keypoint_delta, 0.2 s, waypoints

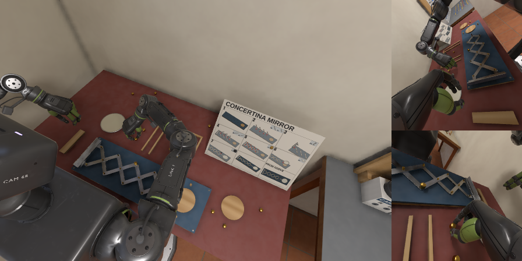R -261 806 470, -3 100 -1, -87 -3 -50, 3, tips 15 33 125, 16 58 126, 6 44 67, -10 41 59, -21 40 54. L -512 679 469, 1 100 0, -100 1 7, 22, tips 15 -29 124, 24 -65 125, 6 -66 125, -10 -40 66, -22 -39 60. Base. Camera 838, 5 84 54, 100 -6 0

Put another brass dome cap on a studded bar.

R495469493497500496504501502t501505499i501496499m500500500r500500500l501500500 L500500500495500500504500500t500500500i500500500m500500500r500500500l500500500 B500500500
